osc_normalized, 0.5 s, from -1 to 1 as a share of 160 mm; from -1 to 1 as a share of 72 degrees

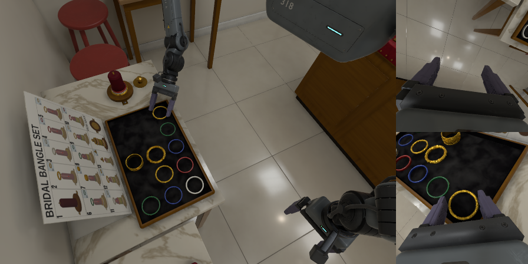R 361 -313 33, 67 33 -66, 44 -90 0, 69. L 376 326 228, 3 -4 -100, -12 -99 3, 94. Base. Camera 643 169 829, -37 -33 -87, -73 68 5

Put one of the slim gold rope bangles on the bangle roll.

[0.100, -0.365, 0.423, -0.001, 0.002, -0.182, -0.34, 0.000, 0.000, 0.000, 0.000, 0.000, 0.000, -1.00, 0.000, 0.000, 0.000]
